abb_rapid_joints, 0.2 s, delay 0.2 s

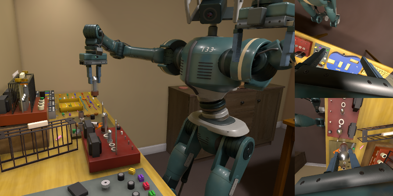R joints 96 57 -79 102 -83 106 -54, 449 -284 274, 0 0 -100, 98 18 0, 30. L joints 23 126 11 122 -41 99 -148, 252 332 408, 0 0 -100, 0 100 0, 110. Torso joints 416. Base. Camera 767 612 437, -54 -80 -25, -83 56 2
T_ROB_R: MoveAbsJ [96.2,56.7,-78.8,101.6,-83.2,105.6,-54.1], vmax, fine, tool0;
T_ROB_R: g_MoveTo 29.6;
T_ROB_L: MoveAbsJ [22.9,126.4,10.9,122.1,-41.5,98.7,-148.0], vmax, fine, tool0;
T_ROB_L: g_MoveTo 110.0;
Set_torso [415.5];
Set_base [0.0,0.0,0.0];

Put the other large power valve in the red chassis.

T_ROB_R: MoveAbsJ [93.4,46.1,-79.4,105.6,-84.0,101.9,-39.9], vmax, fine, tool0;
T_ROB_R: g_MoveTo 0.0;
T_ROB_L: MoveAbsJ [22.9,126.5,11.0,122.1,-41.4,98.7,-148.0], vmax, fine, tool0;
